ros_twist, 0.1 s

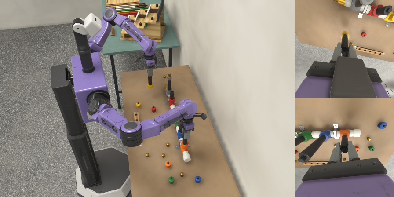R 492 -384 971, 0 0 -100, 2 -100 0, 23. L 429 122 1033, -1 1 -100, -6 -100 -1, 24. Base. Camera 93 -1251 2146, 16 71 -69, 97 -26 -4

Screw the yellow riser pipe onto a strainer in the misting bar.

right_twist: {linear: {x: 0.000, y: 0.000, z: 0.000}, angular: {x: 0.00, y: 0.00, z: -1.93}}
right_gripper: {position: 0.000}
left_twist: {linear: {x: 0.099, y: -0.191, z: 0.079}, angular: {x: 0.02, y: -0.01, z: 0.06}}
left_gripper: {position: 0.000}
cmd_vel: {linear: {x: 0.000, y: 0.000}, angular: {z: 0.00}}
